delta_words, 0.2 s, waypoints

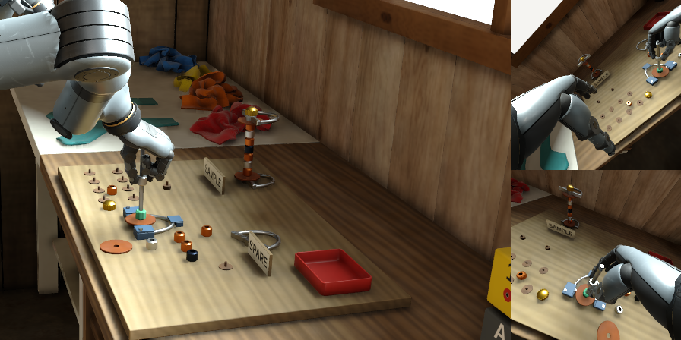R -170 509 1450, -18 94 29, 94 8 32, 4, tips 16 32 124, 25 61 125, 6 44 68, -13 40 61. L -341 389 1656, -1 100 0, -97 -1 -23, 96, tips 17 13 122, 29 -106 123, 6 -107 125, -18 -107 121. Base. Camera 630, 2 32 95, 100 -7 0

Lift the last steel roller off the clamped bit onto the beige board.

R up 49 tipaway 0 close 4t502510498i499491497m500500497r500501497 L right 0 B500500500
